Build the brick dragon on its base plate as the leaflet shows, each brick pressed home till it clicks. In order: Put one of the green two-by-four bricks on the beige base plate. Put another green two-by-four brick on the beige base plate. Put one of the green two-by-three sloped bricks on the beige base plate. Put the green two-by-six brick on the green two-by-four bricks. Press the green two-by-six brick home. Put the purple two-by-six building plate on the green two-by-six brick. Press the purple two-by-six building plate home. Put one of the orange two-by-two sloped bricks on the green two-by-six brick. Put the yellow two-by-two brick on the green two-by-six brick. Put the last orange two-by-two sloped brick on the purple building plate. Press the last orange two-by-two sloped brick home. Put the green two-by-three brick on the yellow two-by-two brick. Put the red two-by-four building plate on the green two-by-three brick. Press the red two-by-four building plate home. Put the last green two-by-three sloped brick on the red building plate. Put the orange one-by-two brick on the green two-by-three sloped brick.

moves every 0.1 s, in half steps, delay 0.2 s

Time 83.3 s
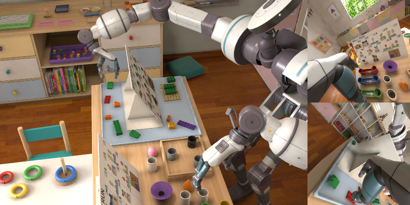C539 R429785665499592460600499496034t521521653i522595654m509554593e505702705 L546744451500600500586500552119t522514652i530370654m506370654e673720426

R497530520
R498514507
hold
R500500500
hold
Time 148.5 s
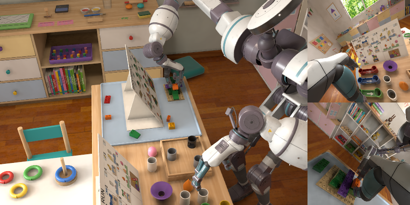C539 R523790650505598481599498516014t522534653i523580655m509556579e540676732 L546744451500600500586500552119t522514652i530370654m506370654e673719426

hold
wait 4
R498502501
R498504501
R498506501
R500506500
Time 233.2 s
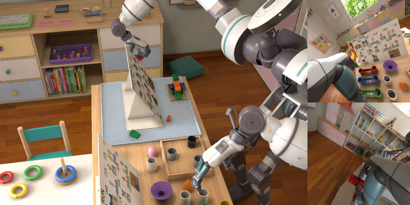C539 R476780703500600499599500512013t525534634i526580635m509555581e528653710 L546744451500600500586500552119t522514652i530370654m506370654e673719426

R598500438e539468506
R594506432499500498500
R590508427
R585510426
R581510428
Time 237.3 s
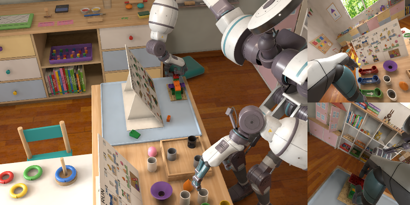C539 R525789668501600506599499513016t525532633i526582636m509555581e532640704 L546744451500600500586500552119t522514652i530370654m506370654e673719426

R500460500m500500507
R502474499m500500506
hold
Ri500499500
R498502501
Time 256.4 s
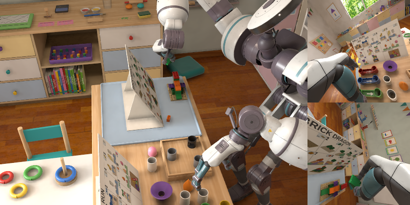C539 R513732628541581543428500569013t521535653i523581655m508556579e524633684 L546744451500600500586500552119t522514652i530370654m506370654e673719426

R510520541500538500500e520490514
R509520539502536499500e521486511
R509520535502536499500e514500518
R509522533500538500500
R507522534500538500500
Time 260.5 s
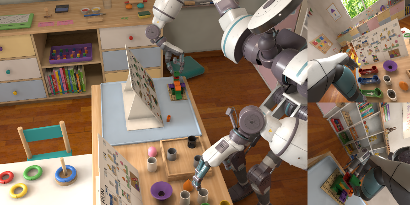C539 R525779668507580441599500511013t522536653i523582655m508556579e555644723 L546744451500600500586500552119t522514652i530370654m506370654e673719426

hold
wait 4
R499500503500502500500
hold
R501502502
R500504500
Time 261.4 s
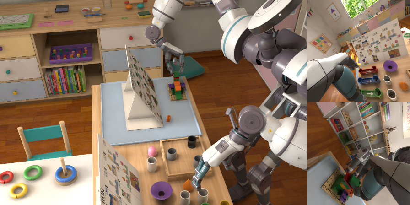C539 R525780668507580440599500511013t522535653i523581655m508556579e554644724 L546744451500600500586500552119t522514652i530370654m506370654e673719426

R500506500
R500506500
R500506500
R500506500
hold
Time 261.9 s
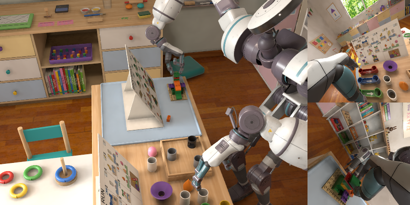C539 R525781668507580440599500510013t522535653i523581655m508556579e554645724 L546744451500600500586500552119t522514652i530370654m506370654e673719426

hold
R500510500t503520494i503480494
R500514500t505531489i506469488m500500501
R498518501t506534487i506466486
R498520501t507535487i506464486
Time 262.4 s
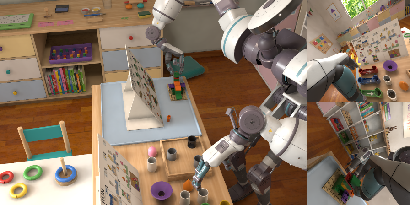C539 R525781668506580440599500510013t520536653i523581655m508556579e554645724 L546744451500600500586500552119t522514652i530370654m506370654e673719426

R500522500t505535487
R500526500m500500499
hold
hold
R499512498t508527492i505473491
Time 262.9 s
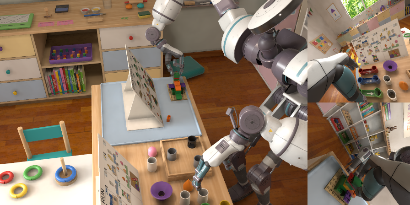C539 R525783669506580440599499510012t515537652i523581654m508556579e552647725 L546744451500600500586500552119t522514652i530370654m506370654e673719426

R500506500500500500500t502509498i501490498
R500504500t500499500i499500500
R500504500i499500500
R500502500i500501500
R499496498t501500500
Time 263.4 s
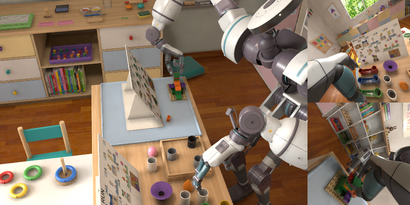C539 R525783669507580440599499510014t514535652i523582655m508556578e552647724 L546744451500600500586500552119t522514652i530370654m506370654e673719426

R499484498503506501500t501498500i500502500
R501472497504514500500t502492500i499506499m500499504
R504458494509520501500t505491500i499509499m500498509
R502450489513526499500t505494501i499506500m500498509
R499448481515532499500t504498501i500502501m500500509
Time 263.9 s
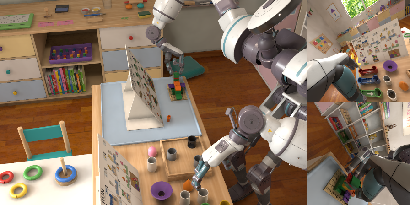C539 R525780669504581442600499505019t515532652i523586655m508556579e555644723 L546744451500600500586500552119t522514652i530370654m506370654e673719426

R496454474515534499500i500499501m500500506
R491464465514534497500i500498500m500500503
R488476458514534497500t501500500m500500502
R486490447513534495500e505490492
R481502441513536495500e494504500
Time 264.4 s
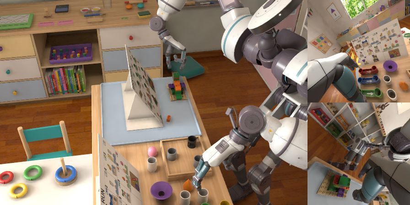C539 R524768663490588454597500477027t520526653i522591655m508554592e564630716 L546744451500600500586500552119t522514652i530370654m506370654e673719426

R481512434512536493500
R479518429512534493500
R478524427510534494500
R478526427510534492500
R482532432509536490500
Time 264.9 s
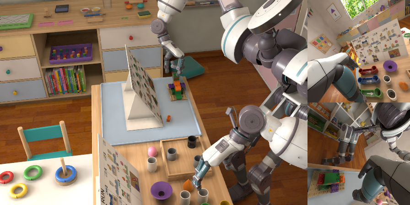C539 R519769648483594471585500448026t521526653i522590655m508554592e558628711 L546744451500600500585500552119t522514652i530370654m506370654e673719426

R486536435509536490500
R488534440509534490500
R489530444509534490500
R492528445506534489500
R495526448506536489500
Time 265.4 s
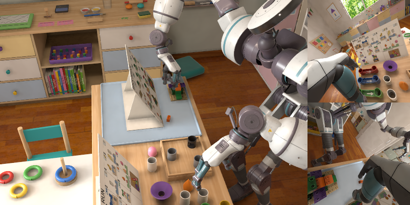C539 R514778631485598487564500423026t521526653i522590655m508554592e542630701 L546744451500600500585500552119t522514652i530370654m506370654e673719426

R494524451506536487500
R495522453504534488500
R495522453503534486500
R495520453503534486500
R493520453501534487500
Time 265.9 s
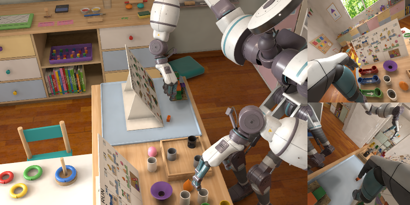C539 R513784619495600498537501407026t521526653i522590655m508554592e530633692 L546744451500600500585500552119t522514652i530370654m506370654e673719426

R495522453501534487500
R495522455499536485500
R494524457499536485500
R494524462497534486500
R495524464497532486500
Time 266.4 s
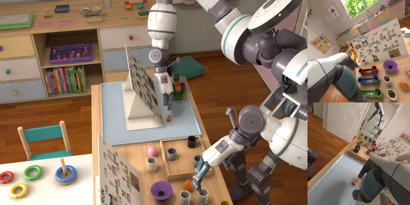C539 R512790606508600501506501400026t521526653i522590655m508554592e520640688 L546744451500600500585500552119t522514652i530370654m506370654e673719426

R496524472496526489500
R497522480497520493500
R498514490499512496500
R499506496497506499500
hold
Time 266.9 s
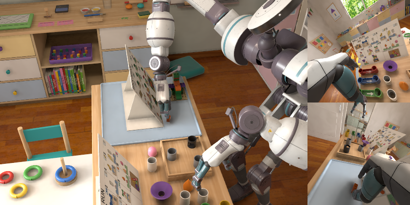C539 R512796598520598497480501402026t521526653i522590655m508554592e513651691 L546744451500600500586500552119t522514652i530370654m506370654e673719426

hold
hold
R500514504500502500500
R502528510
R503534507
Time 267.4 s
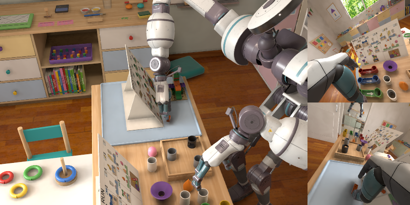C539 R511797597520598495477500403026t521526653i522590655m508554592e513654693 L546744451500600500586500552119t522514652i530370654m506370654e673719426

R501528504
R500520500
R499510498
hold
hold
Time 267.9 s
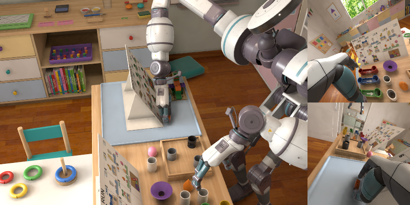C539 R512804599520598495477500403026t521526653i522590655m508554592e511661696 L546744451500600500586500552119t522514652i530370654m506370654e673719426

R501500502
hold
Rt500502500i500498500
Rt501505500i501495500
hold
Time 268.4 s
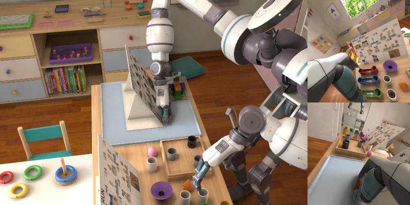C539 R512804599520598495477500403026t521526653i522590655m508554592e511662697 L546744451500600500586500552119t522514652i530370654m506370654e673719426

Rt500505500i500495500
Rt500504500i500495500
Rt500504500i500495500
Rt500504500i501495500
Rt500501500i500499500
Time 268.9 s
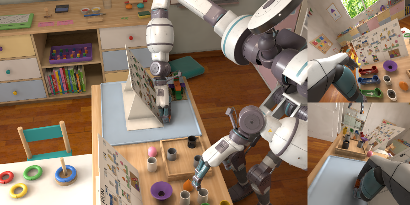C539 R512804599520598495477500403017t521532653i523584655m508554592e511662697 L546744451500600500586500552119t522514652i530370654m506370654e673719426

Rt500506498i501494498m500500499
Rt501511497i502489497m500500496
Rt501514496i502486496
Rm500500496
Rm500500496
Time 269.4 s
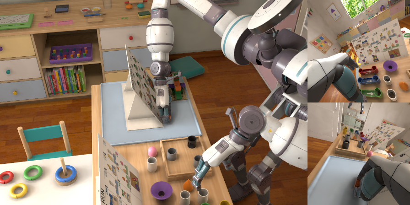C539 R512804599520598495477500403013t521534653i524581655m509554590e511662697 L546744451500600500586500552119t522514652i530370654m506370654e673719426

Rm500500496
Rm500500496
R500498500
R499484503500494500500m500500496
R499470509500486500500
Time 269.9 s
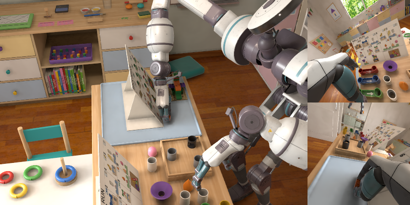C539 R512804599520598495477500403013t521535653i523581654m509554584e511662697 L546744451500600500586500552119t522514652i530370654m506370654e673719426

R497460527502478499500m500500497
R496458546502470499500m500501498
R494466567500466500500
R490476581502464499500
R492482585502462499500
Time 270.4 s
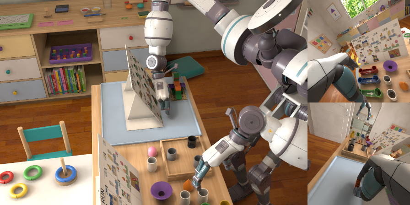C539 R511795606520598499495500400013t521535653i523581654m509555580e514648689 L546744451500600500586500552119t522514652i530370654m506370654e673719426

R493486578502460499500e512472482
R498488567502460499500e509486496
R501486559504460499500e509490501
R504486550504462499500e508494503
R506486543504462499500e505500509
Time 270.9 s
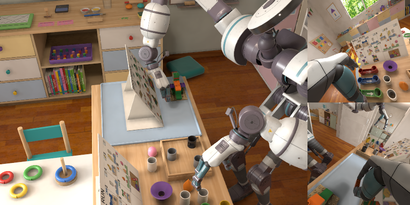C539 R510791626519598505529499404013t521535653i523581654m509555579e520639686 L546744451500600500586500552119t522514652i530370654m506370654e673719426

R505486536504462499500e504504511
R506484532502460499500e506504515
R511484528502460499500e505504513
R510484526502462499500e503498503
R512484525502462499500e506504510
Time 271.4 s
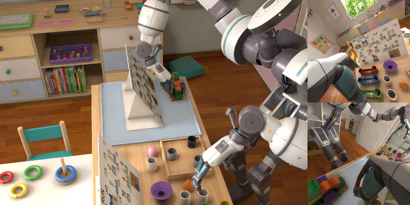C539 R512786636516598512560500420013t521535653i523581654m509555579e522639690 L546744451500600500586500552119t522514652i530370654m506370654e673719426

R512484525502462499500e507504512
R512484525502462499500e504494500
R515484527502460499500e507496506
R515482528502460499500e512504519
R517480532502462499500
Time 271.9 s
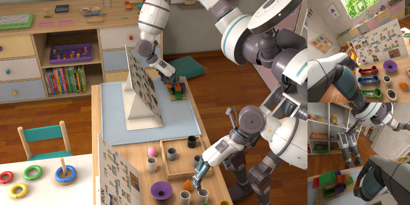C539 R515782643511598517584500445013t521535653i523581654m509555579e525638693 L546744451500600500586500552119t522514652i530370654m506370654e673719426

R519480538502462499500
R523478538502462499500t502513497m500501499e523488515
R525476544502462499500e533498535
R528476549502462499500e537490529
R528480549502464499500e533478509
